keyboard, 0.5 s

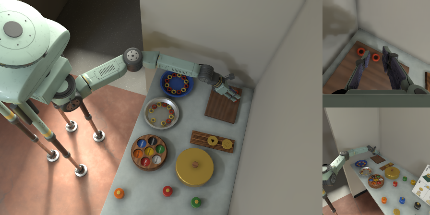R 402 1406 765, 71 69 -10, 10 -24 -97, 33. Base. Camera 1473, 1 90 44, 100 -1 0

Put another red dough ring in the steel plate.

> d2 f7 s2 q7
